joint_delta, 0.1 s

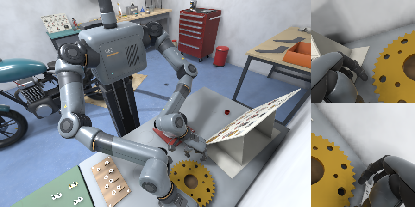R joints 42 32 -44 71 40 -49 19, 715 -159 35, 2 1 -100, 94 33 2, 27, tips 17 16 124, 26 76 125, 6 44 75, -13 40 67. L joints 51 21 -70 82 19 -95 110, 604 29 41, 2 1 -100, -77 -64 -2, 28, tips 17 -16 124, 26 -76 125, 6 -44 75, -13 -40 67. Torso joints 733. Base. Camera 780 -296 668, -61 44 -66, 62 78 -6

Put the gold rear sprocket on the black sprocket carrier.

R497492497489494511501500t500500500i500500500m500500500r500500500 L496493494484495512503501t500499500i500500500m500500500r500500500 B500500500
